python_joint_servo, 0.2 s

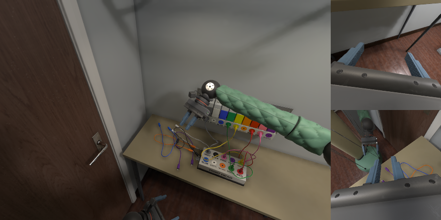R joints 59 40 -67 101 114 -85 -79, 667 -66 1131, -51 55 -66, 73 68 1, 26. L joints -23 22 -29 119 -140 34 -39, 418 -6 813, 48 -72 -50, -83 -56 0, 100. Torso joints 904. Base. Camera 144 2 1672, 76 3 -65, 4 -100 0
right.servo_j([1.022, 0.702, -1.169, 1.757, 1.997, -1.478, -1.377])
right.gripper.move(0.026)
left.servo_j([-0.397, 0.386, -0.512, 2.072, -2.449, 0.592, -0.685])
left.gripper.move(0.100)
torso.move(0.904)
base.move(0.000, 0.000, 0.000)

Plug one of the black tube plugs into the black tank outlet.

right.servo_j([1.045, 0.649, -1.236, 1.672, 1.966, -1.631, -1.583])
